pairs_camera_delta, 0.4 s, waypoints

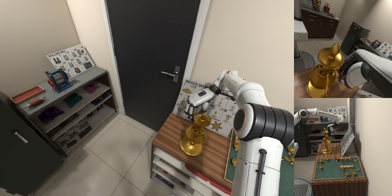R 292 125 787, -2 85 53, -100 0 -5, 3, tips 21 53 177, 33 77 178, 9 78 177, -14 61 80, -31 60 72. Base. Camera 1591, 0 -75 -67

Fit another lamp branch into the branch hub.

position x=+0 y=+5 z=+3 grip=-1 thumb thumb_x=+0 thumb_y=-1 thumb_z=+0 index index_x=+0 index_y=+1 index_z=+0 middle middle_x=+0 middle_y=+1 middle_z=+0 ring ring_x=+0 ring_y=+0 ring_z=+0 little little_x=+1 little_y=-1 little_z=+0 | base forward=+0 left=+0 turn_left=+0.0
